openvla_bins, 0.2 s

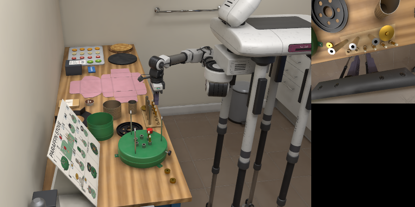R 2 -11 1834, -2 88 48, -19 -48 86, 22. Base. Camera 1768, 1 -88 -48

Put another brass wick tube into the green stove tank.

128 138 137 127 128 128 50 128 128 128
